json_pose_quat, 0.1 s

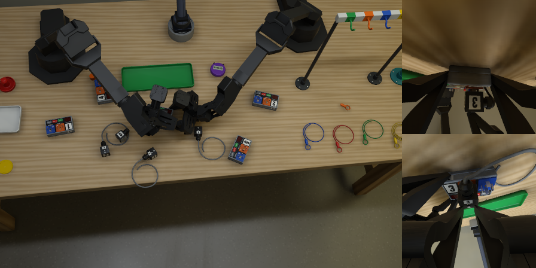R 359 -138 75, -62 28 -73, -46 -89 5, 16. L 360 -106 18, -27 -75 -61, 94 -34 0, 55. Camera 1023 -213 1412, -38 14 -92, 19 98 7
{"right": {"position": [0.359, -0.138, 0.075], "rotation": [0.062, -0.902, 0.229, 0.360], "gripper": 0.016}, "left": {"position": [0.360, -0.106, 0.018], "rotation": [0.254, 0.735, 0.514, -0.361], "gripper": 0.055}}

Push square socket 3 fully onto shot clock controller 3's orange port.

{"right": {"position": [0.359, -0.139, 0.074], "rotation": [0.076, -0.912, 0.187, 0.356]}, "left": {"rotation": [0.253, 0.736, 0.515, -0.361], "gripper": 0.050}}
